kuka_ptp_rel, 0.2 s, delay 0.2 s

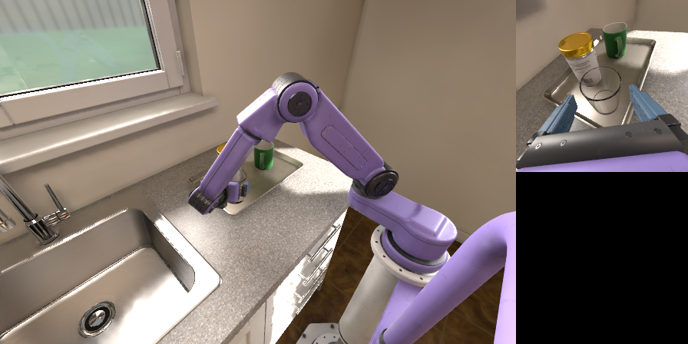R joints 5 -59 42 103 -56 76 -33, 466 154 1004, 49 -71 -51, -83 -56 -1, 94. Camera 40 477 1441, 56 -58 -60, -72 -69 0

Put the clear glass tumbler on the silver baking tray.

PTP_REL {A1 -0.72, A2 0.24, A3 -2.98, A4 -0.57, A5 0.72, A6 2.37, A7 -2.69}
